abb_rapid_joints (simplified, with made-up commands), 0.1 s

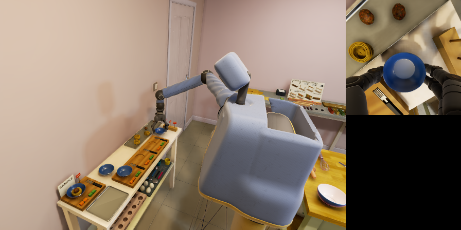R joints 102 64 -123 99 -67 2 -104, 695 -553 43, 0 0 -100, -67 -74 0, 91, tips 0 -57 177, 15 56 178, -15 56 178. Torso joints 776. Base. Camera 74 839 994, 30 -84 -46, -93 -36 5
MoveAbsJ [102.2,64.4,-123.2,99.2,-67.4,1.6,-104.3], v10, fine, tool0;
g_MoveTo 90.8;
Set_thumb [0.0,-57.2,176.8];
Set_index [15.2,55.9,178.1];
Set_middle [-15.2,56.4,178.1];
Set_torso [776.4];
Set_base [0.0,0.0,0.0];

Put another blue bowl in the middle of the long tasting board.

MoveAbsJ [103.6,63.5,-121.9,102.0,-69.6,1.7,-100.9], v200, fine, tool0;
g_MoveTo 75.8;
Set_thumb [0.0,-46.2,176.8];
Set_index [15.2,47.7,178.0];
Set_middle [-15.2,46.4,178.1];
Set_torso [778.6];
